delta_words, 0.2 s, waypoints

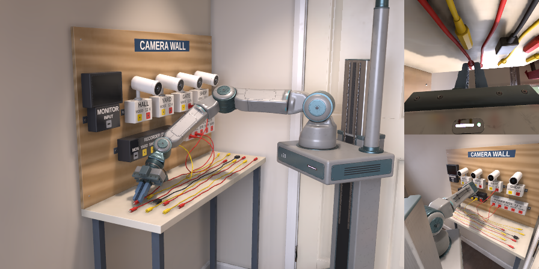R -228 517 1465, -33 66 -67, 89 0 -45, 11. Base. Camera 542, 0 19 98, 100 0 0

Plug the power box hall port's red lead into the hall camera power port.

R right 54 up 74 near 18 tipnear 6 cw 10 tipright 2 close 11 B500500500
